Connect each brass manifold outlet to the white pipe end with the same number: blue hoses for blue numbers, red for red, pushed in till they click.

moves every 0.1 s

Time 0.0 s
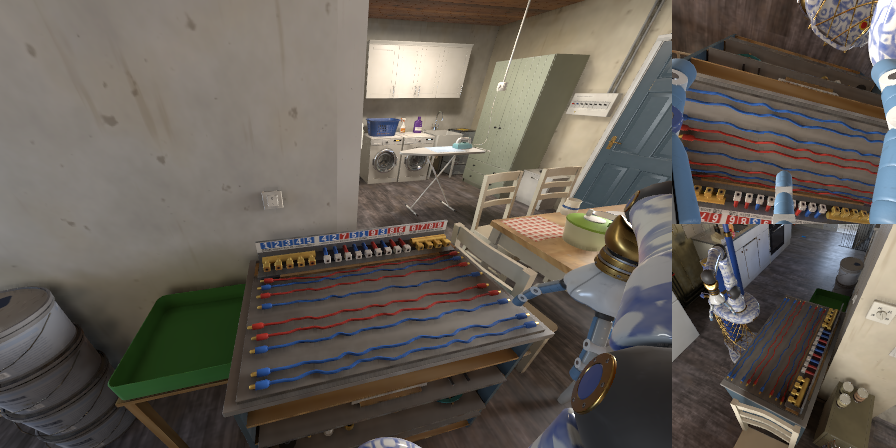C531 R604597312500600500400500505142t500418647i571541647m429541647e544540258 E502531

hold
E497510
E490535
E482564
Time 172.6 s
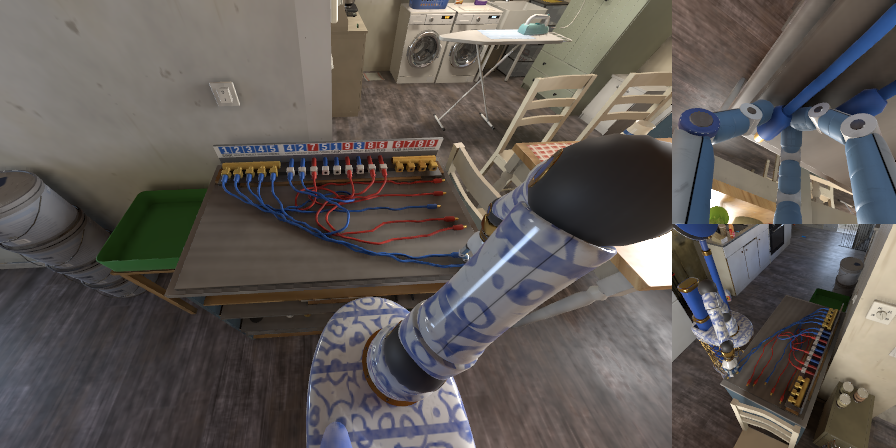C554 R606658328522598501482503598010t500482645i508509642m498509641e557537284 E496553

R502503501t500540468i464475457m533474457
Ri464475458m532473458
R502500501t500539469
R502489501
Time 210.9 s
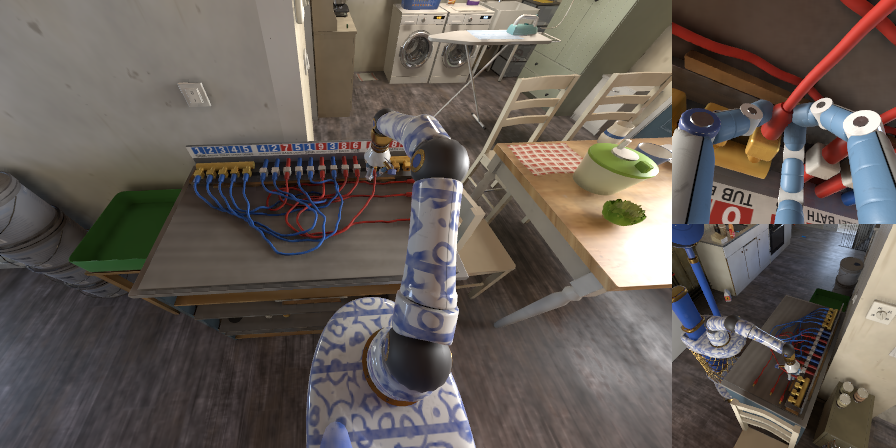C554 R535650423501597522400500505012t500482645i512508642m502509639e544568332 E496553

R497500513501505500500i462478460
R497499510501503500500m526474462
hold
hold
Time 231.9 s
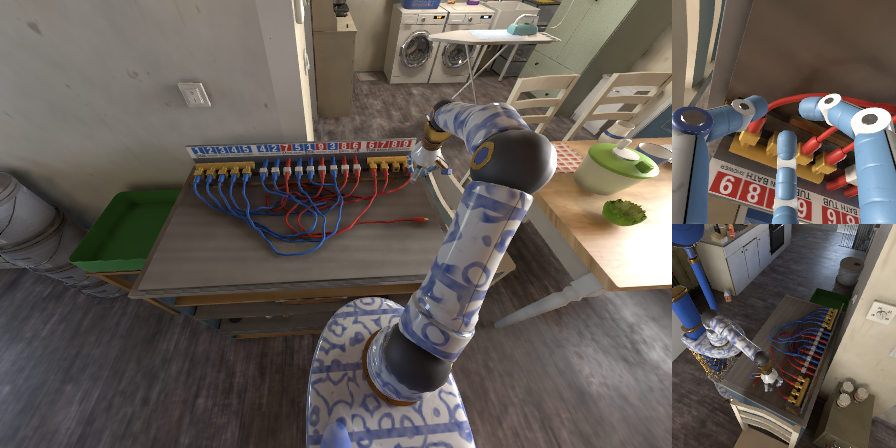C554 R570636403503597522400502504031t500476646i520512646m482513645e560553313 E496553

R497497473499529501500t500498500
R497500479499535501500m497500501
R498500480500536500500t500499500
R498500480500535500500
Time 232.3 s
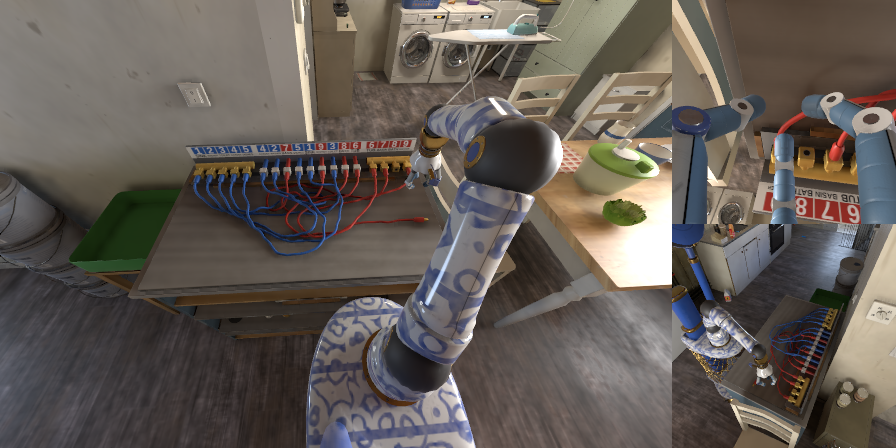C554 R569635393513597519413502550035t500474646i522513646m478513647e552546307 E496553

R497502480500535501500
R498503481500536501500
R498503483500536500500
R498504485500536500500e492500502
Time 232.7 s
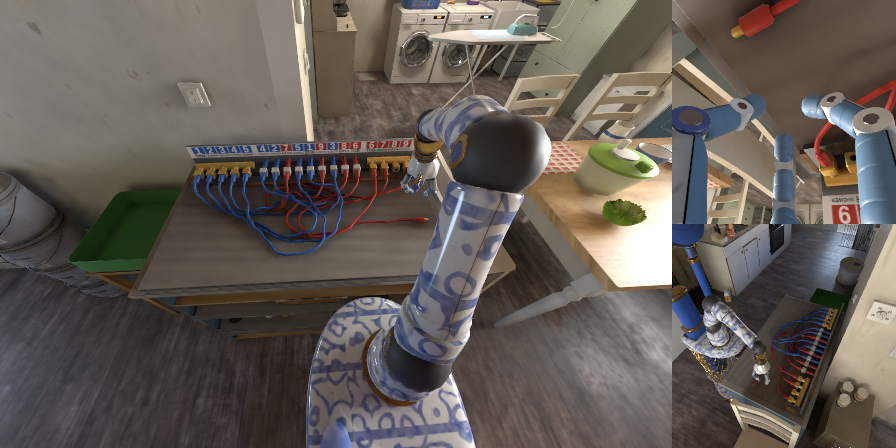C554 R568637386520597511449501586036t500474646i522513647m478513647e546544305 E496553

R498506484500534500500
R499511476500526500500
R498517470500516500500
R498520471499508500500
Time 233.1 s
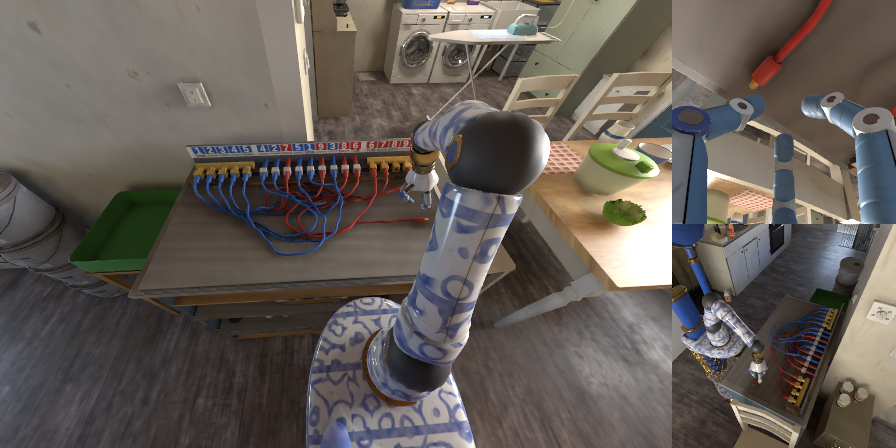C554 R568642375523597504480501598036t500474646i522513647m478513647e543542303 E496553

R498518478
R499511488
hold
hold
R500500500
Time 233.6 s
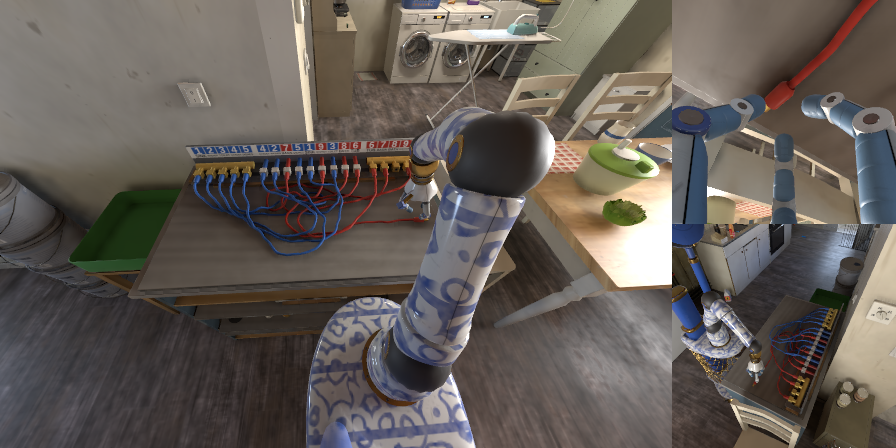C554 R567646371523597503481501598036t500474646i522513647m478513647e543541301 E496553

R500501500
R504508502500501500500
R507515505500503500500
R507521505
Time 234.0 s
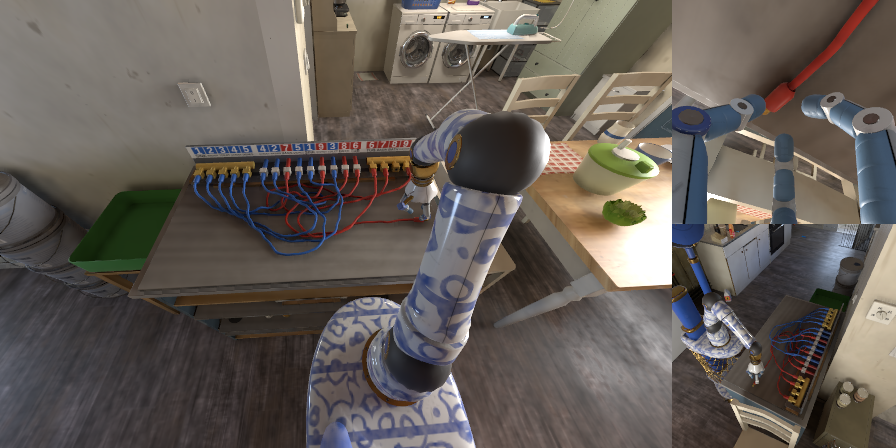C554 R569649372523597502483502598036t500474646i522513647m478513647e543543303 E496553

R504522503
R502518501501501500500
R501513500
R500507500500500500500
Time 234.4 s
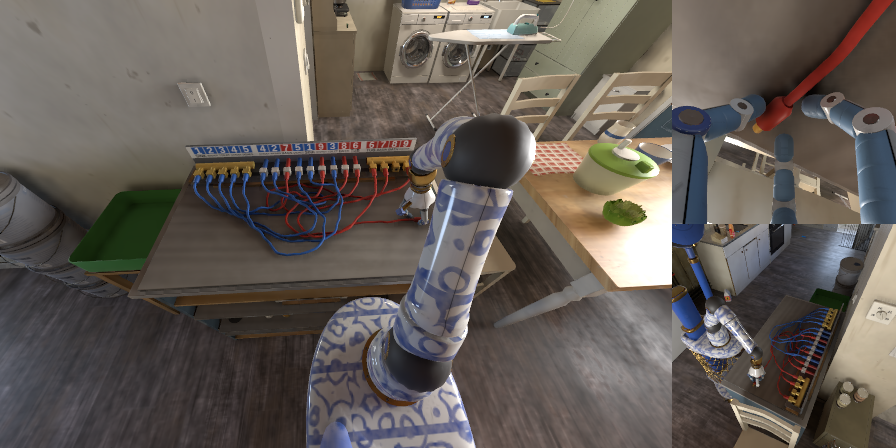C554 R570657373523597503484501599035t500474646i521512646m478513647e544545308 E496553

hold
Ri503500501
Ri503501502
Ri504501502
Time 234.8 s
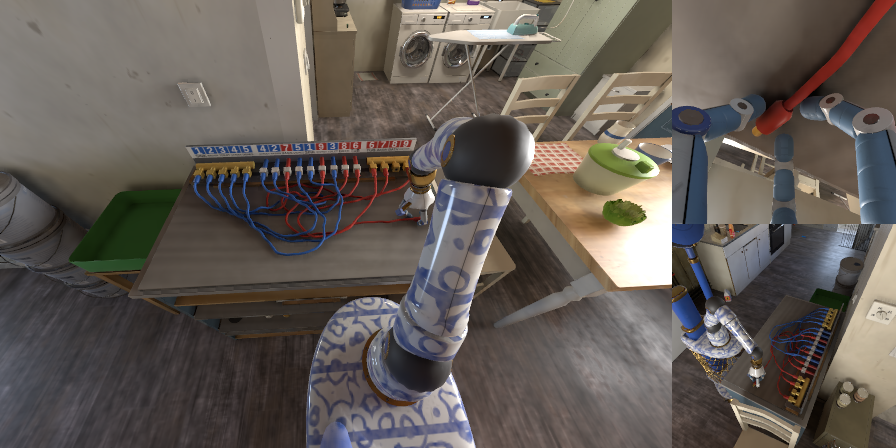C554 R570657373522597503484501599034t500474646i520512645m478513647e545546308 E496553

Rt500503500i501500502m503498500
R501503499t500505500i499499501m504497500
R501504499m505497500
Rt500505500i498498501m505497500
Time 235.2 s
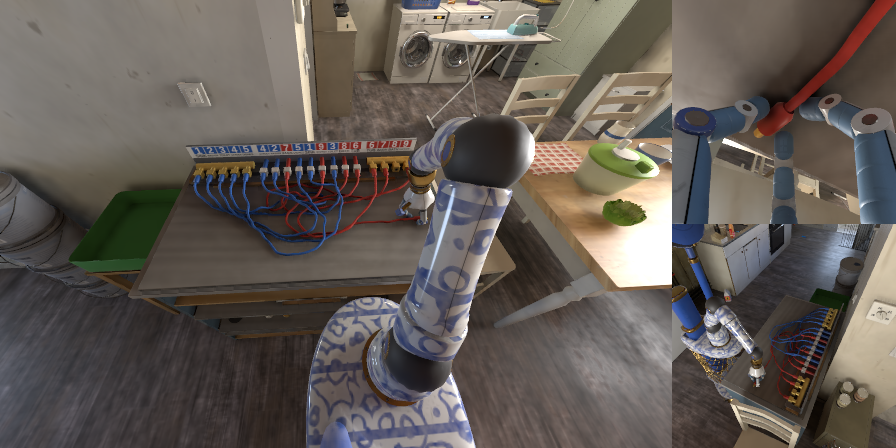C554 R570657373522598503484501599028t500478646i519512645m481511647e545546308 E496553

R502504499t500505500m505497500
R503505499t500505500m505497500
Rt500499500m500500499
R503506499m500500499
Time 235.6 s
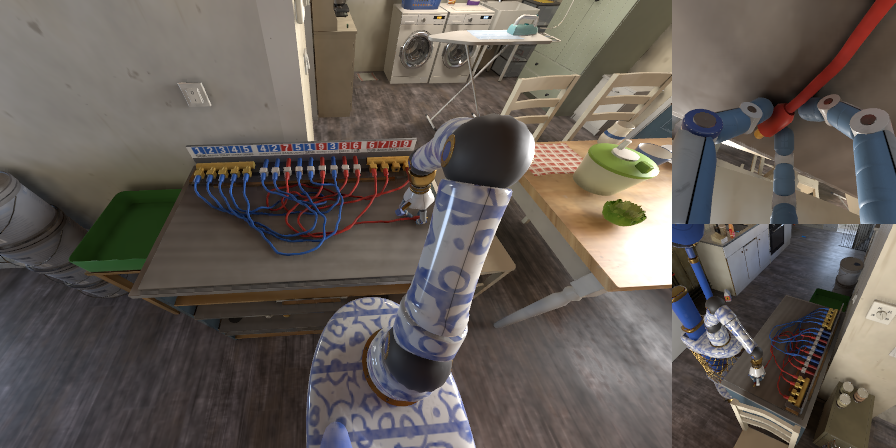C554 R570657373522598503484501599024t500481647i518512645m484510647e545546308 E496553

hold
Ri499499502
hold
Rt500501500i499499502
Rt500511495i491494496m513492493
Rt500528484i471483480m533481475
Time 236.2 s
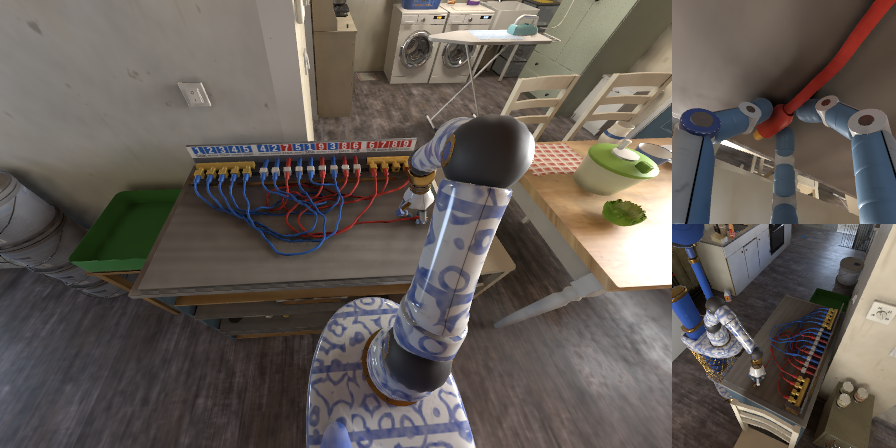C554 R570658373522598503484501599018t500482646i515510644m487509645e545546308 E496553

Rt500540470i459475458m543475453
Rt500540468i461476456m539473452
Ri464476459m531473458
Ri464476460m529473460
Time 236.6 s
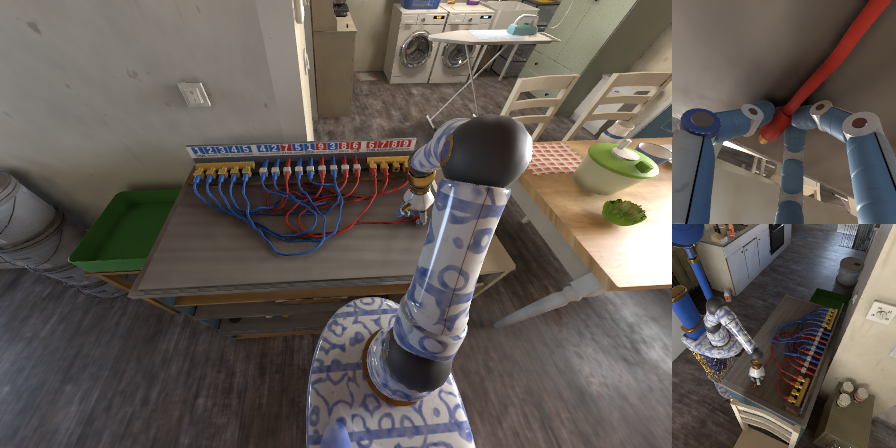C554 R570658373522597502484501599011t500483644i510508641m500510640e545546309 E496553

hold
hold
R501488500
R501474501
R498460504501496500500t500538471i465477463m528473463
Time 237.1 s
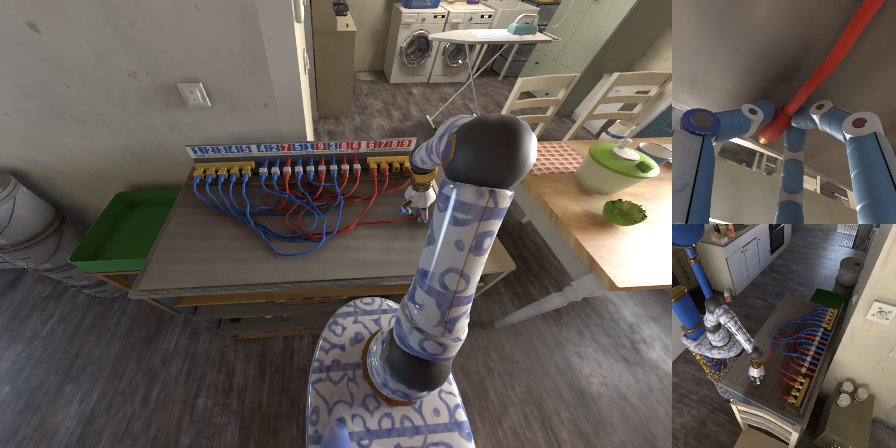C554 R570653372523597502484501599011t500483645i510508641m501510640e544544306 E496553

R495456507500491500500t500534477i469480471m524476471
R494466508500480500500t500535475i468479469m525475469
R496480508500469500500t500538471i465477463m528473463
R496489508500463500500t500539468i463476459m529473459
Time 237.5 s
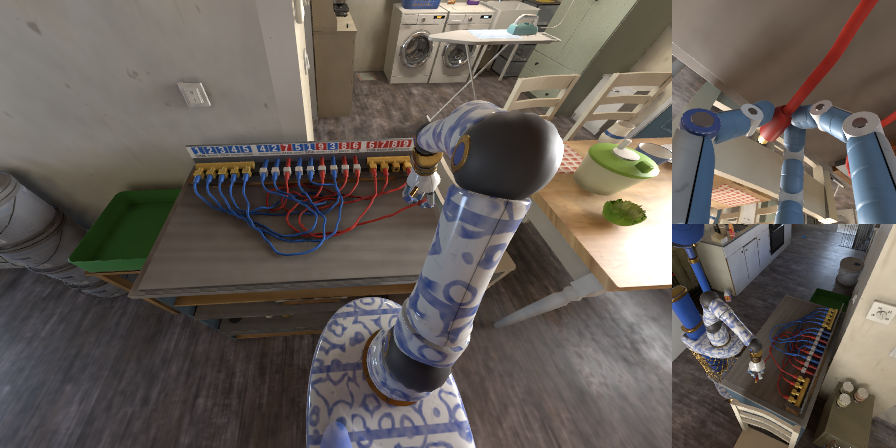C554 R568640376521597509458501591011t500483645i510508642m501510640e544540299 E496553

R495492508500463500500t500539469
R494493509501463500500
R494494510501462500500
R495496512500462500500
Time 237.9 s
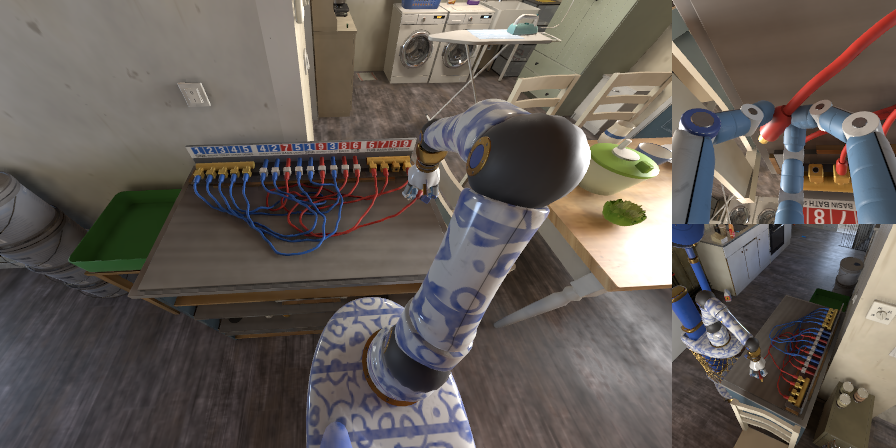C554 R565637380513597519417500556011t500483645i510508641m501510640e547539296 E496553

R495498513500462500500
R496499514500462500500
R496502516501464500500
R495511529501475501500
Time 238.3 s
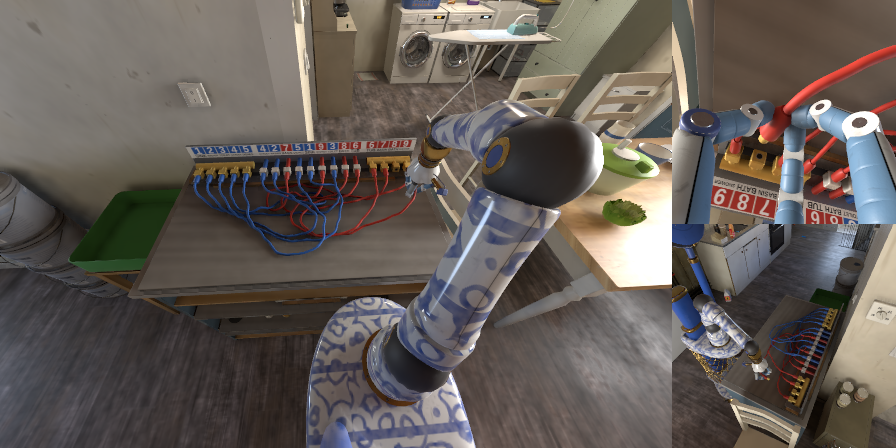C554 R563636386502597523400500506011t500483645i510508641m501510640e553542298 E496553

R493520543500487501500
R493528551500495500500
R495530551
R497524542
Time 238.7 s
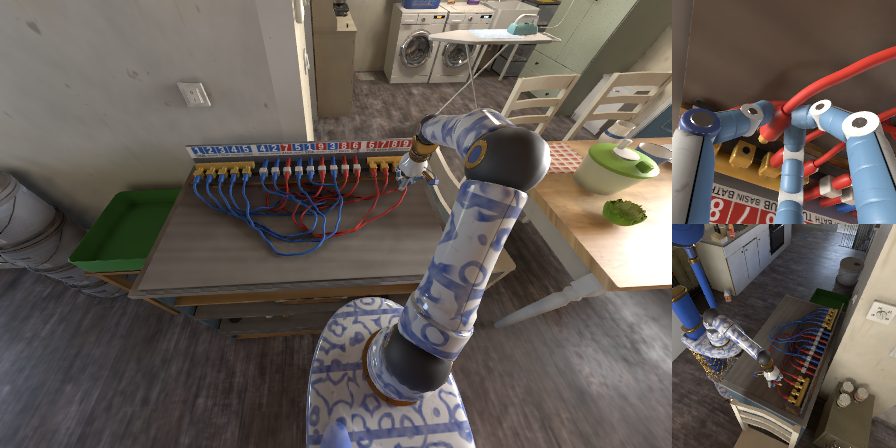C554 R561646405498597522400499494011t500483645i510508641m501510640e558555315 E496553

R498516531
R499508517
Rt500538471i465477463m528473463
Rt500534477i469480471m524476471
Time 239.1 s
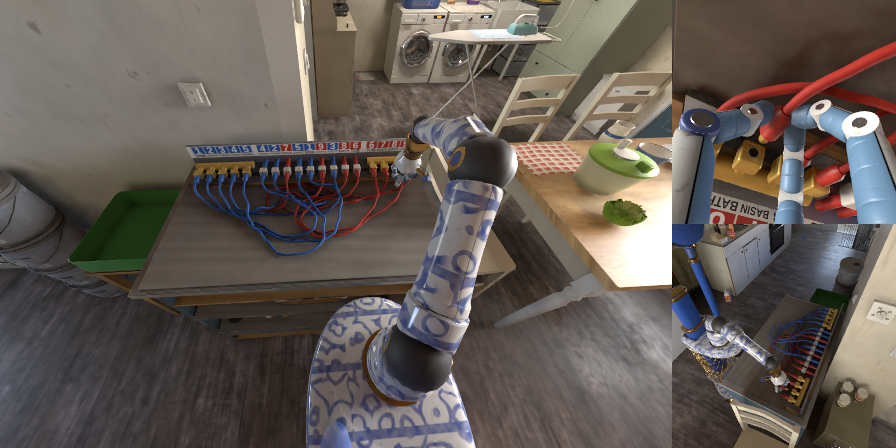C554 R560651414498597523400500494011t500483645i510508641m501510640e558562323 E496553

Rt500530481i473482477m520478477
R500499501
R499498508501501500500
R498498514501502500500
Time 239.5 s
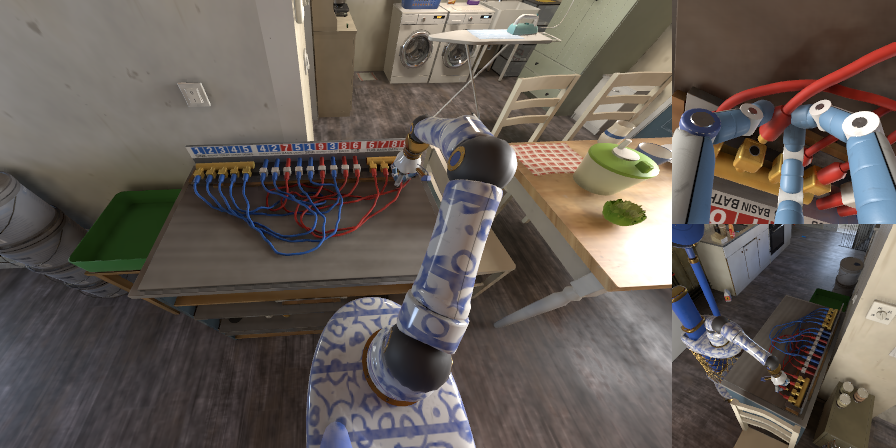C554 R560650415499597524400500495011t500483645i510508642m500510640e557562323 E496553

R498499517501502500500
R499499516
R499499513500501500500
R498500511500503500500
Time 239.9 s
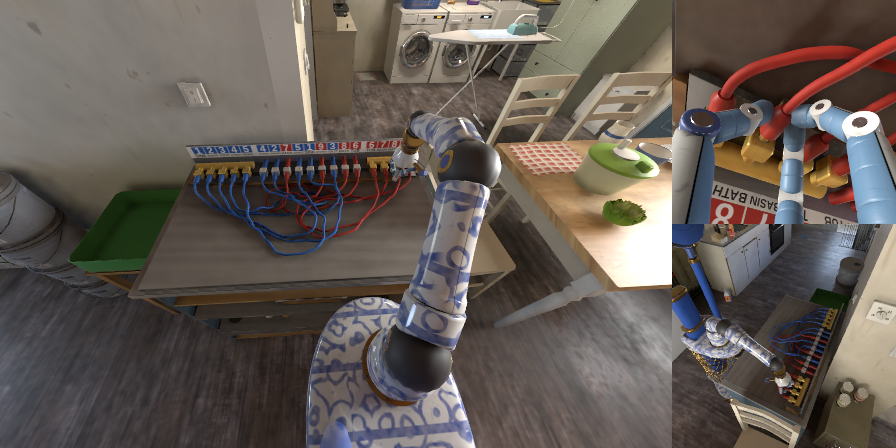C554 R559650421499597524400500497011t500483645i511508642m501510640e556567328 E496553

R498499511501505500500t500532478i470481473m522477474
R497499512501507500500t500536474i466479467m525475468
R497499512501507500500t500539470i463478462m527474463
R496499514501506500500t500541467i461477458m527473460
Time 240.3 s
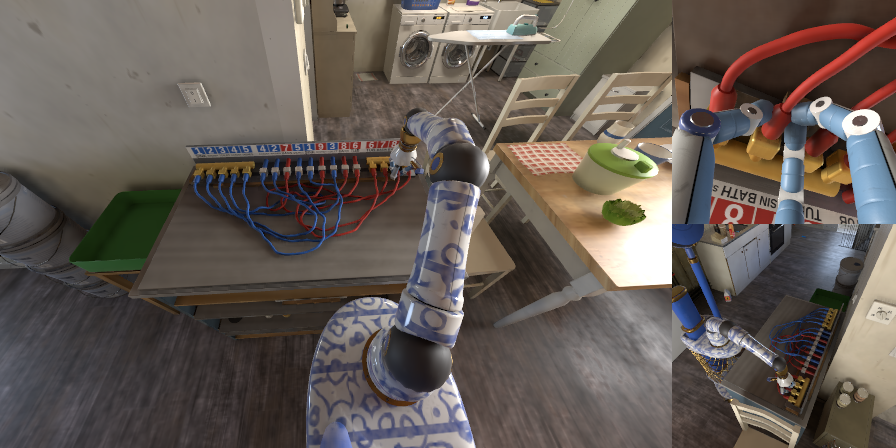C554 R559650424501597523400500506012t500482645i513506642m503509639e554570331 E496553

R496500513501504500500
Rm526474462
R497499508
R497499508502499500500
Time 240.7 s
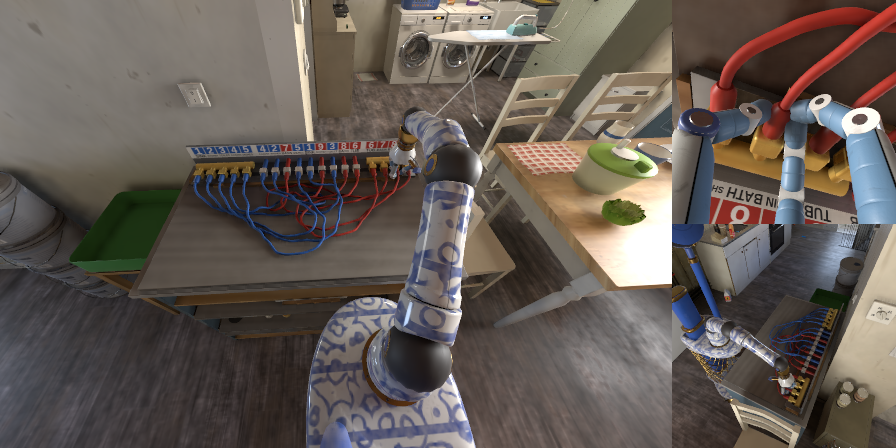C554 R558650426502597523401500511013t500482645i514505642m505508638e553572332 E496553

hold
hold
R499500504501499500500t500541468i459480460m525476463
R500500500500500500500t500533478i466484473m518480475
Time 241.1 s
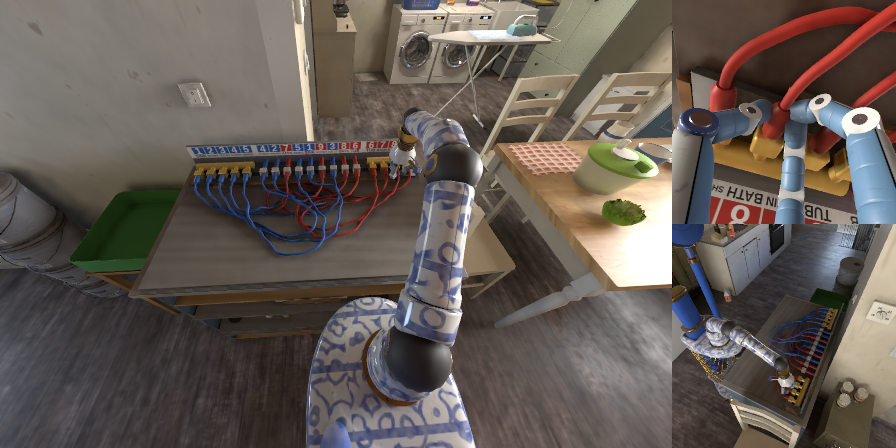C554 R559650425503597523401500511013t500482645i514505642m505508638e553571332 E496553

R500500499t500514494i486495495m499492497
Rt500498501i503505504m481503507
Rt500496501i506506504m478504507
Ri507506504m480504507
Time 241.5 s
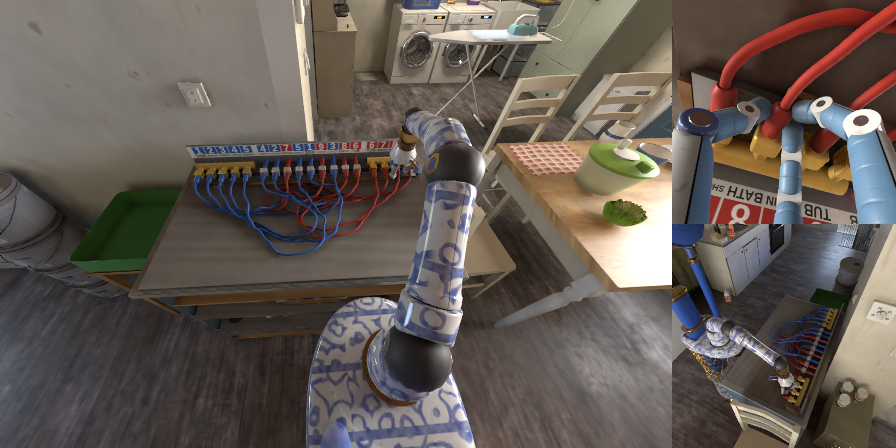C554 R559650424503597523401500511019t500479647i515509645m494511643e553570331 E496553

R500499500t500498500m484501505
R501488498i501501500m487498503
R501476494m489499502
R502462485t500501500m491497501
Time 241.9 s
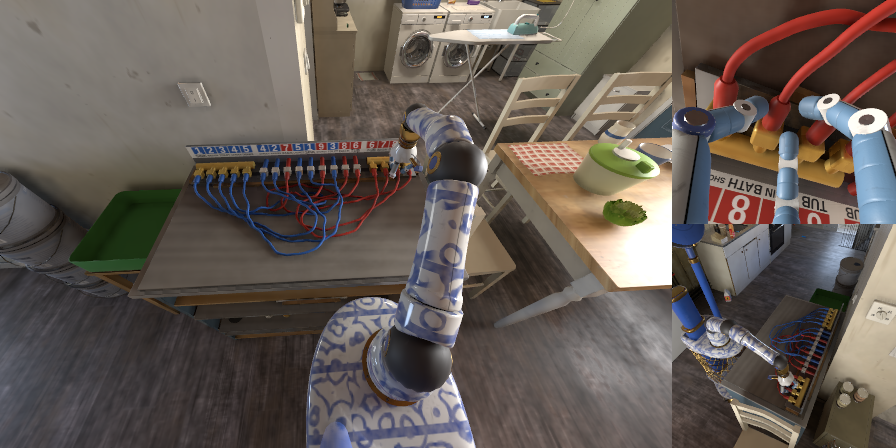C554 R559646423503597523401500511032t500477647i519512647m480516647e553568329 E496553

R503454476i500499500m494495501
R503452467m502497499
R502454462m505499499
R502457459m506500499
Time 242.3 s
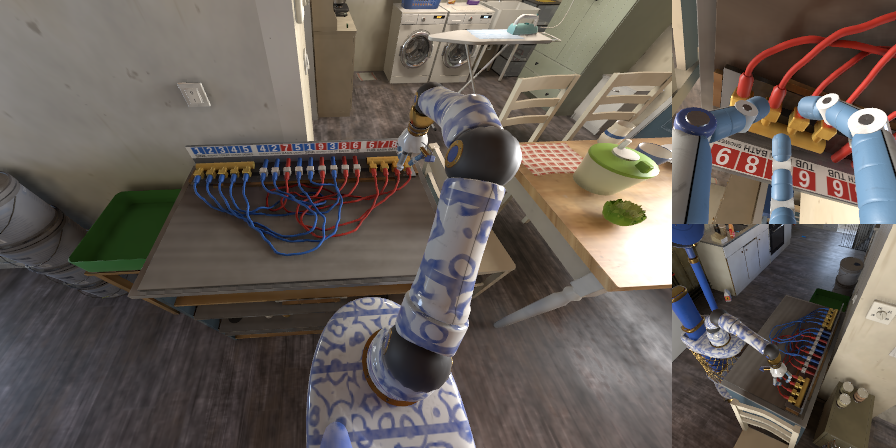C554 R560627411503597524401500511031t500478647i519511647m477511647e552553316 E496553

R502460461
R502469468
R502478478
R501489488
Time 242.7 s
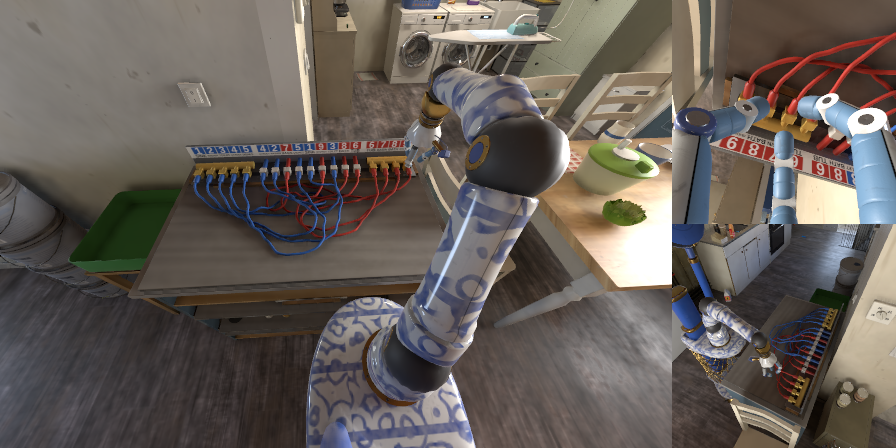C554 R560614398503597524401500511029t500478647i519511647m481511647e550544303 E496553

R500496496
hold
hold
hold
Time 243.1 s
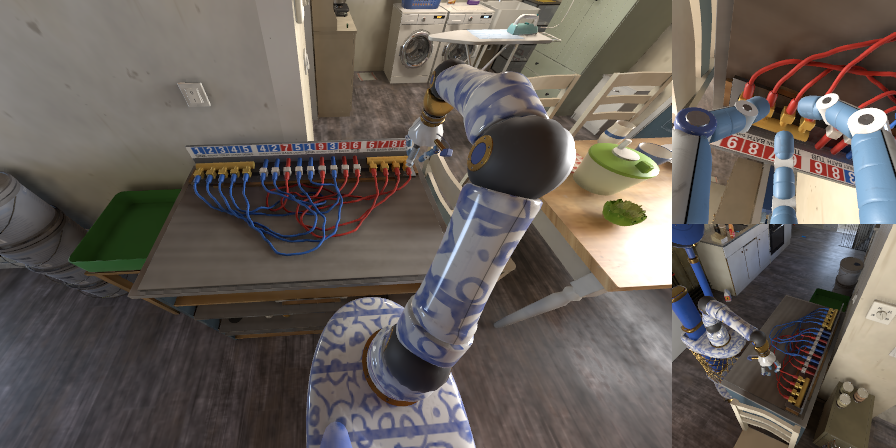C554 R560613397503597523401500511029t500478647i519511647m481511647e550543302 E496553

hold
hold
hold
hold
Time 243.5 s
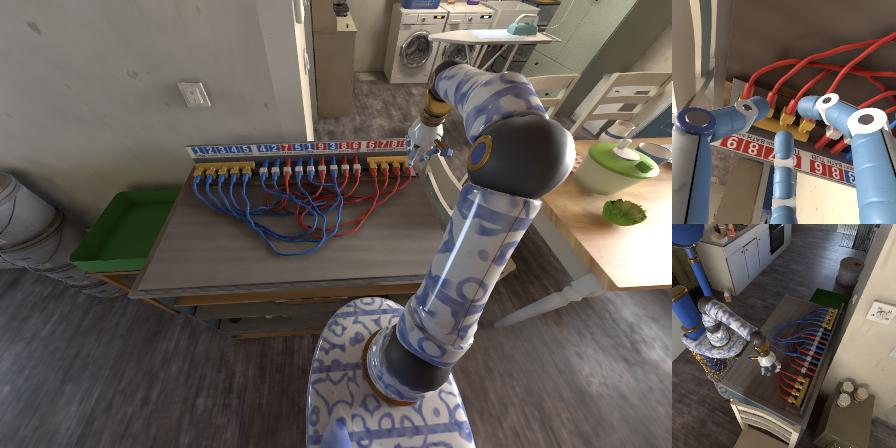C554 R560613397503597523401500511029t500478647i519511647m481511647e550543302 E496553

hold
hold
hold
hold
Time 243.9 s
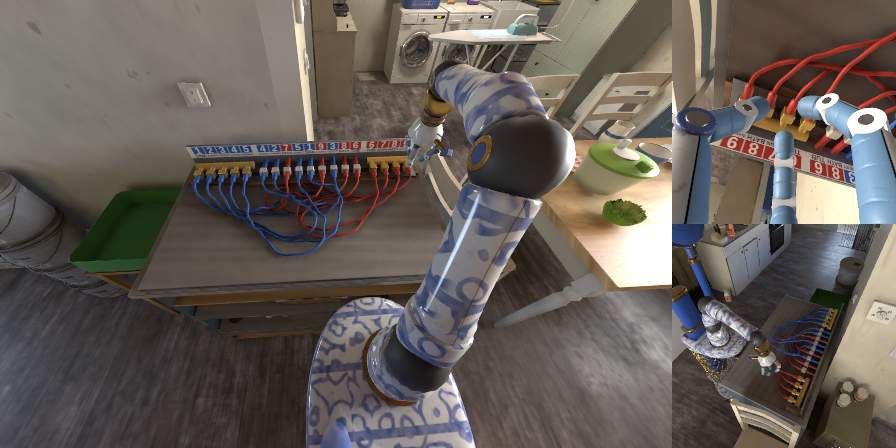C554 R560613397503597523401500511029t500478647i519511647m481511647e550543302 E496553

done
